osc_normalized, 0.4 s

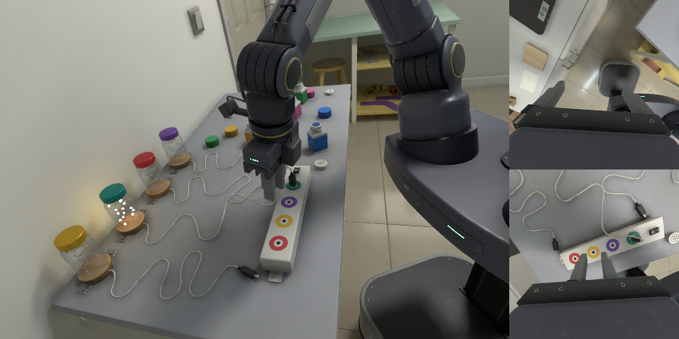R 467 -69 947, 9 -9 -99, -71 -70 0, 26. L 334 339 1073, 0 0 -100, 0 -100 0, 110. Base. Camera 542 347 1296, -9 -81 -58, -95 24 -19

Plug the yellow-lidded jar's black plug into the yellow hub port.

[0.251, 0.182, -0.052, 0.324, 0.319, -0.002, 0.53, 0.000, 0.000, 0.000, 0.000, 0.000, 0.000, -1.00, 0.000, 0.000, 0.000]
